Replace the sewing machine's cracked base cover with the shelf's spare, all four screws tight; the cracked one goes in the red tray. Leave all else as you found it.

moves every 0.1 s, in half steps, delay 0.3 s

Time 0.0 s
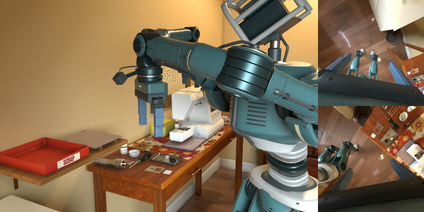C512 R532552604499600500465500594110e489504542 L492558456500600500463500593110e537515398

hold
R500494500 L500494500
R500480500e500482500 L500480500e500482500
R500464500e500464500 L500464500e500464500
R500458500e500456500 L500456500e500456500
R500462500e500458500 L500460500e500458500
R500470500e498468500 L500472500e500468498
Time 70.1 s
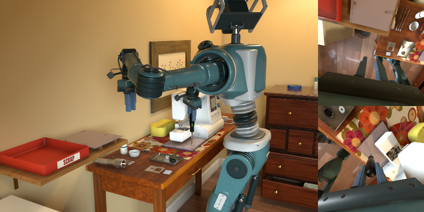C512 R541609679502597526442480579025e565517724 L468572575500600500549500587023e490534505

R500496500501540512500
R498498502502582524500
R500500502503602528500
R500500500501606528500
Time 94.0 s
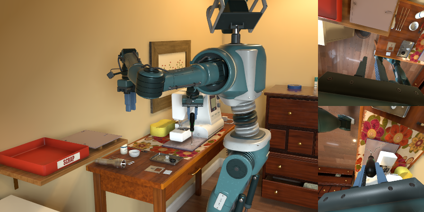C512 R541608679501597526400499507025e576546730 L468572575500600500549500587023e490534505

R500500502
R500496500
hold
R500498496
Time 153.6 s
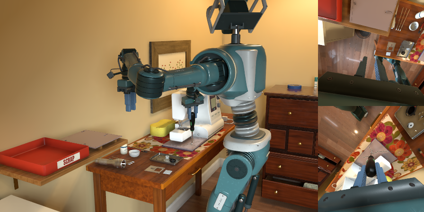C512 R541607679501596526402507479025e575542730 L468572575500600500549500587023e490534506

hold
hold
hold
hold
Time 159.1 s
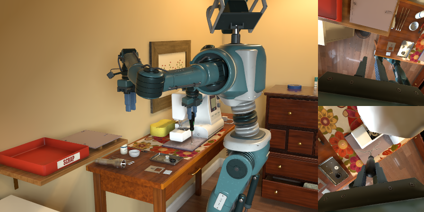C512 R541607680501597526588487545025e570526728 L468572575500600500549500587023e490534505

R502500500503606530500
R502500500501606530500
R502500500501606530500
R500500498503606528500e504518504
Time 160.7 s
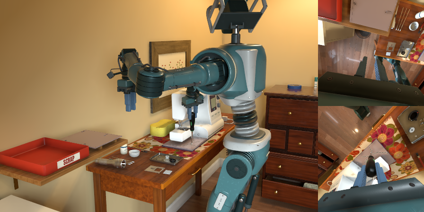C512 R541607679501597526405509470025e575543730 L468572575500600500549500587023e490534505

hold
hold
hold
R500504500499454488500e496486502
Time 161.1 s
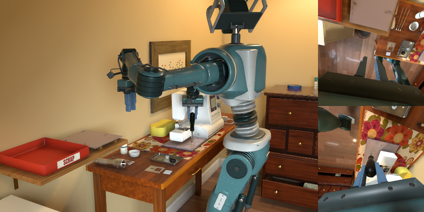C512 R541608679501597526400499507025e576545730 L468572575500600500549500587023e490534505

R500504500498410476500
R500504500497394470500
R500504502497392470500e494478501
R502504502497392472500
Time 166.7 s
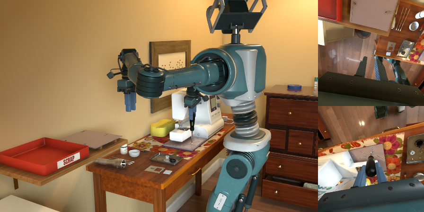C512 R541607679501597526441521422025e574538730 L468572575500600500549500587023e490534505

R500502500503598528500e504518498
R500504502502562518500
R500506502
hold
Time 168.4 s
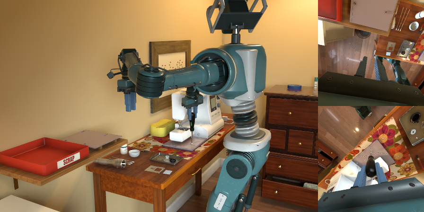C512 R541608679502597526429519433025e574540730 L468572575500600500549500587023e490534505

R500504502497392472500e492474497
R498504502497392472500
R498504502497392470500
R498504502497392472500
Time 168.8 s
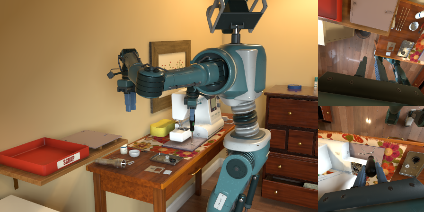C512 R541608679502597526503526403025e572534729 L468572575500600500549500587023e490534505

R500504504497392472500
R498504502498398474500e491474495
R498502502498422480500
R498498502499448486500
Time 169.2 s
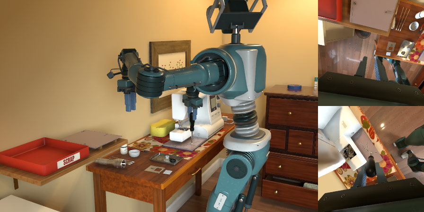C512 R541608680502597526569518430025e571531729 L468572575500600500549500587023e490534505

R498494500499462490500
R500492500501468492500
R500494498502480496500
hold
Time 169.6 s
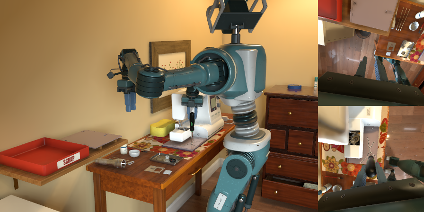C512 R541607680502597525599502484025e570526728 L468572575500600500549500587023e490534505

hold
hold
R500484496501526506500
R497470490501552514500
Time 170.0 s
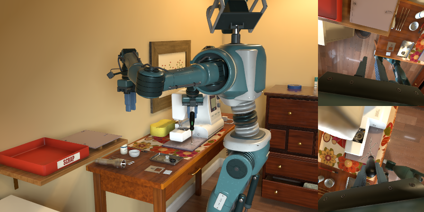C512 R541606680501597526600500496025e569525728 L468572575500600500549500587023e490534505

R484462483501564516500
R470458477503566514500
R455454472505568512500e453478470
R449454468505570512500e451474466
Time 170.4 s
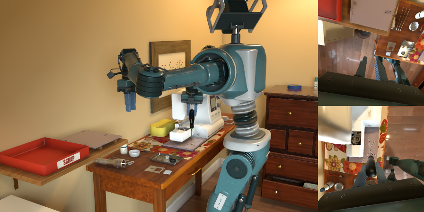C512 R540602678502596526596506471025e570524728 L468572575500600500549500587023e490534505

R445458471505574512500e453480464
R442464481507580513500e459484468
R436476504507588515500e474490478
R430488524508596517500
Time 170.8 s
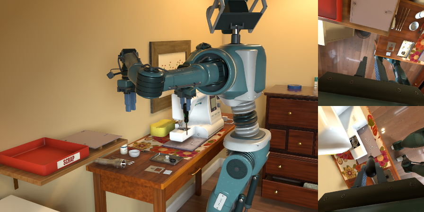C512 R529591671508596527562516423025e558520720 L468572575500600500549500587023e490534505

R427494539510600517500
R428496543512602517500
R428498543513602515500
R426500545517600512500
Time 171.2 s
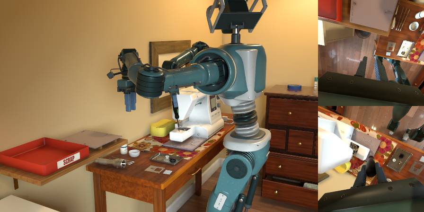C512 R514588675516596524494525403025e554519716 L468572575500600500549500587023e490534505

R428502543519600512500
R434504542519600512500
R453512540519594512500
R475520538519586510500
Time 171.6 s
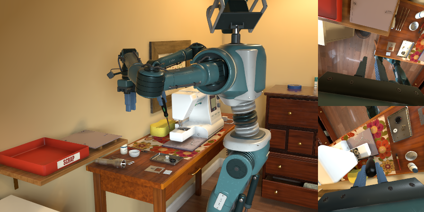C512 R500587684523595520434531432025e550520713 L468572575500600500549500587023e490534505

R495526535515578511500e500510504
R505530532513576509500e509508511
R511532533515576507500
R511534533514576505500
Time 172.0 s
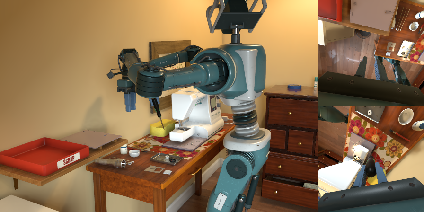C512 R491590692528595515404529494025e545523708 L468572575500600500549500587023e490534505

R513536531514576505500
R511534531516574503500
R511532529516570501500
R510526525514562501500
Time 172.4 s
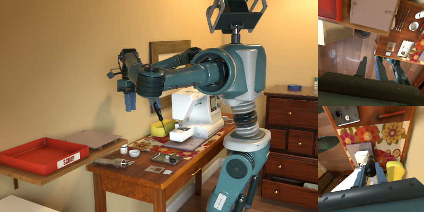C512 R493599700530595507420521557025e548527712 L468572575500600500549500587023e490534505

R508518517508542501500
R503510510504522502500
R500504504502510500500
hold
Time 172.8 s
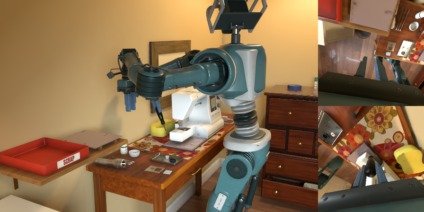C512 R495604705531595503451514586025e549530713 L468572575500600500549500587023e490534505

hold
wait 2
R504512496
R505524493
R508526497
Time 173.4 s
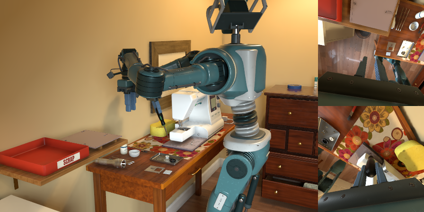C512 R495605706531595502457513589025e549531714 L468572575500600500549500587023e490534505

R506520499
R504510500
hold
hold
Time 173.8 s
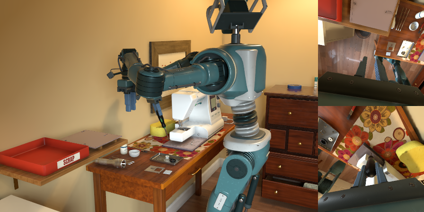C512 R497609705531595502457513589025e549533714 L468572575500600500549500587023e490534505

hold
R500502500
R500498500
R508498501
R518498500
R514498501
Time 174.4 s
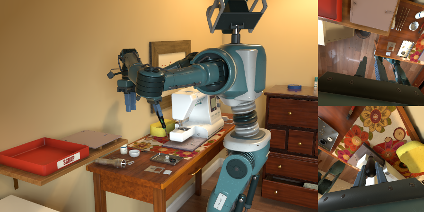C512 R497609705532595502457513589025e549533714 L468572575500600500549500587023e490534505

hold
hold
hold
R502500500
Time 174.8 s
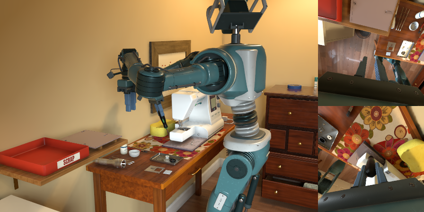C512 R499609705531595502457513589025e551532716 L468572575500600500549500587023e490534505

R504504500
R504508500
hold
hold
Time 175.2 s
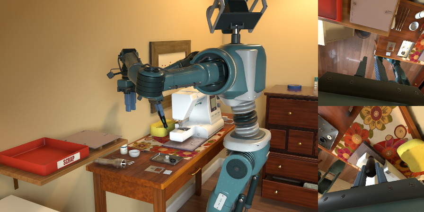C512 R499609705531595502456513589025e551532716 L468572575500600500549500587023e490534505

R500504500
R498504500498494500500
R498504500486458499500
R500504500472418499500
R500504500464400499500
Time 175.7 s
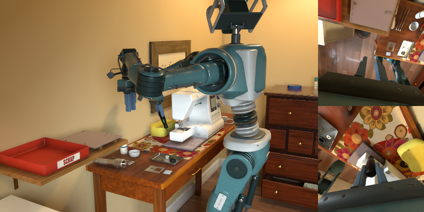C512 R499610705532595502456513589025e551532716 L468572575500600500549500587023e490534505

R502504500464396499500
R502504500464396499500
R502504500464396499500
R502504500464396499500
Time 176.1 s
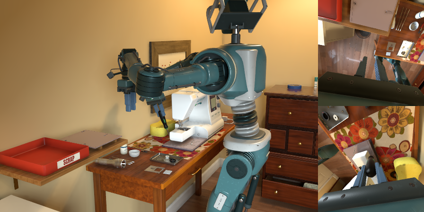C512 R499610705532595502415528545025e552534716 L468572575500600500549500587023e490534505

R502504500464396499500
R500504502464396499500
R500504502466402499500
R500504502478438500500
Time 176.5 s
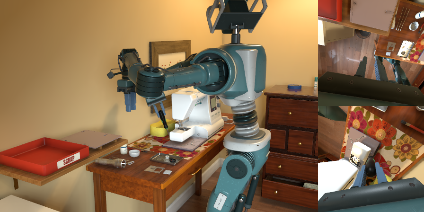C512 R500610705532595502412531464025e552535717 L468572575500600500549500587023e490534505

hold
hold
hold
R500504502484458501500e500498502
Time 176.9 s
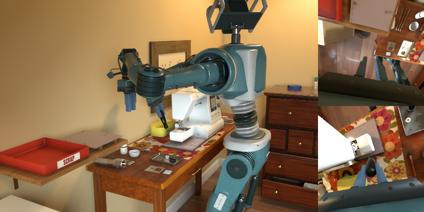C512 R500610705532595502447520418025e552536717 L468572575500600500549500587023e490534505

R500504502470414501500
R500504502464398499500
R500504502464396499500
R500504502464396499500
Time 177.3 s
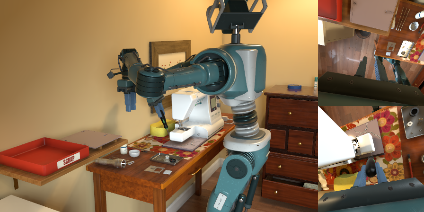C512 R500610706532595502466513407025e552536717 L468572575500600500549500587023e490534505

R500504502464396499500
R498504502464396499500
R498504502466404499500
R500504502480440500500
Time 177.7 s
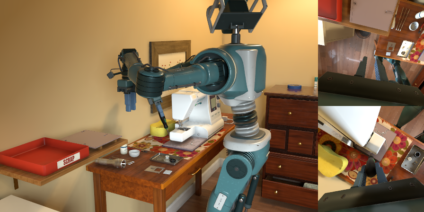C512 R500610706532595502542487410025e553537717 L468572575500600500549500587023e490534505

R500504502492478503500
R500504502498496502500
hold
R500504500498494502500
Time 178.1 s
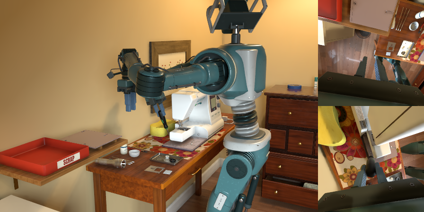C512 R500610706532595502582473450025e553538717 L468572575500600500549500587023e490534505

R500504500486458501500
R498504502472418501500
R498504502466400499500
R498506500464398499500
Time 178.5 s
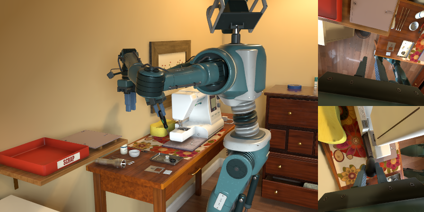C512 R500610706532595502586472457025e553538717 L468572575500600500549500587023e490534505

R498506500464396499500
R500504500464396499500
R500504500464396499500e504498502
R500504500464396499500
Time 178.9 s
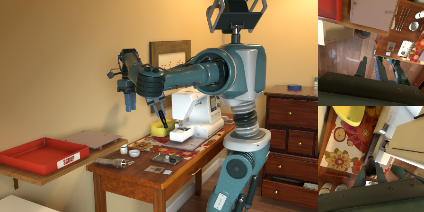C512 R499610706532595501589469533025e553539717 L468572575500600500549500587023e490534505

R500504500464396499500
R500504498468404499500
R500504500480440500500
R500504500492478501500
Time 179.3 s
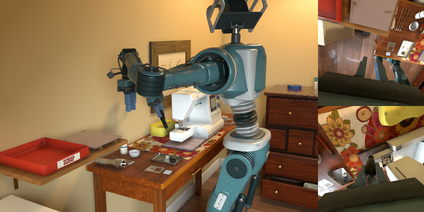C512 R499610706532595501537486592025e553540717 L468572575500600500549500587023e490533505

hold
hold
R498500500
R498496500502508502500
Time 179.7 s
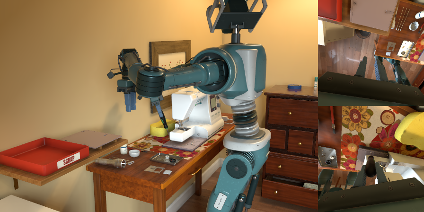C512 R499610706532595502501498600025e553540717 L468572575500600500549500587023e490533505

R500496502516544503500
R500496502528584503500
R500498502534602503500
R500500500534602503500
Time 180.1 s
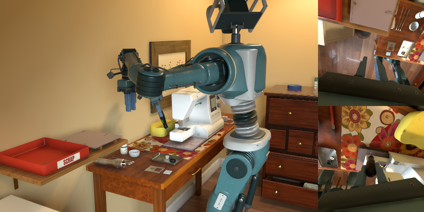C512 R499610706532595502507496600025e553540717 L468572575500600500549500587023e490533505

R500500500534602503500e496492500
R500500500534604503500
R500498500536604503500
R500498500536604503500
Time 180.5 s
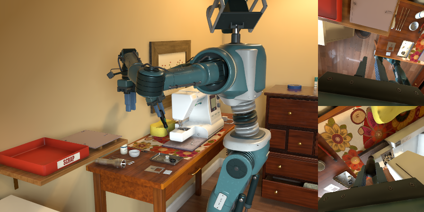C512 R499609706531595502572475565025e554539717 L468572575500600500549500587023e490533505

R500500500536604503500
R502500500534604503500
R502500500534604501500
R502500500534604501500
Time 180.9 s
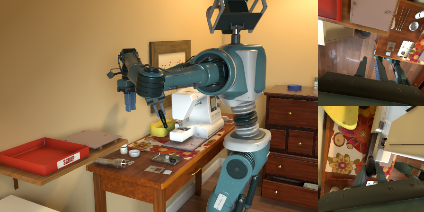C512 R499609706531595502593470477025e553538717 L468572575500600500549500587023e490534505

R502500498534604501500
R502500498536604503500e500488500
R500498500536604503500
R500498500536604503500
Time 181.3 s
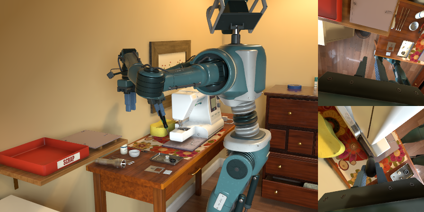C512 R500609706532595501547486413025e553537717 L468572575500600500549500587023e490534505

R500500498534604501500
R500500498534604501500
R500500498536604503500
R500500498536604503500
